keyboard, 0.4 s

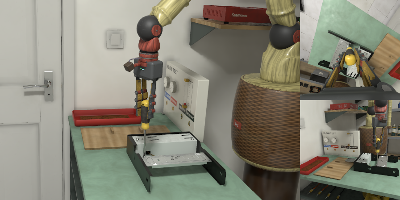R 8 390 1229, 1 100 5, -69 -3 72, 31. Camera 620, 1 27 96, 100 -5 0

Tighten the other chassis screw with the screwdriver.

> a1 r11 q12 x9
